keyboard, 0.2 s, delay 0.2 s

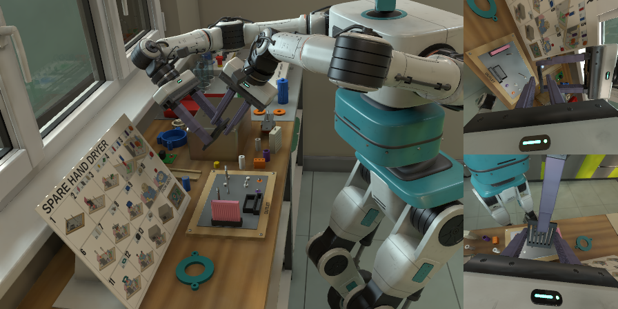R -85 544 1071, 61 73 -31, -46 0 -89, 69. L -63 518 1060, -50 82 27, -73 -57 38, 30. Base. Camera 764, -4 50 87, 100 8 0

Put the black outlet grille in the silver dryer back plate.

R> x9 L> x30
